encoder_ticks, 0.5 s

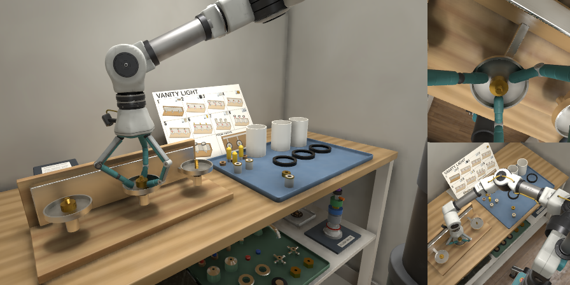R joints 81 8 -110 65 -90 67 -18, 544 68 77, 0 0 -100, -23 -97 0, 34, tips 0 -24 168, 21 12 168, -20 12 168. Torso joints 514. Base. Camera 36 349 369, 66 -69 -30, -73 -68 -3
2968,2141,792,2788,1029,2805,1841,34,0,-24,168,21,12,168,-20,12,168,514,0,0,2048

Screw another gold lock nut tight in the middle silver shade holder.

2963,2142,801,2787,1022,2811,1016,35,0,-24,168,21,12,168,-20,12,168,514,0,0,2048
